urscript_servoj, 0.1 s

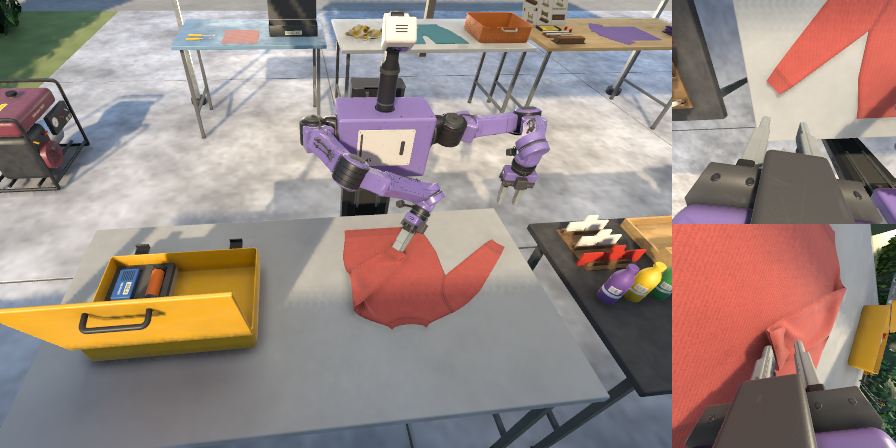R joints 98 -14 65 97 -55 -130 115, 380 36 43, 47 -52 -71, 47 -53 70, 30. L joints 78 100 120 130 -30 -128 66, 338 387 209, 0 0 -100, -21 -98 0, 39. Torso joints 702. Base. Camera 1225 -284 999, -71 8 -70, 8 100 3
servoj([1.7163, -0.2506, 1.1321, 1.6852, -0.9565, -2.2715, 2.0129]) # right
rq_move(175) # right
servoj([1.3587, 1.7498, 2.1004, 2.2752, -0.5289, -2.2398, 1.1529]) # left
rq_move(149) # left
set_torso([0.702])
set_base([0.000, 0.000, 0.0000])

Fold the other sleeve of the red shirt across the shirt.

servoj([1.8187, -0.3004, 1.1960, 1.6938, -0.8110, -2.3149, 2.0528]) # right
servoj([1.3391, 1.7477, 2.0797, 2.2701, -0.5857, -2.1906, 1.2441]) # left
set_torso([0.701])
set_base([0.000, 0.000, -0.0004])
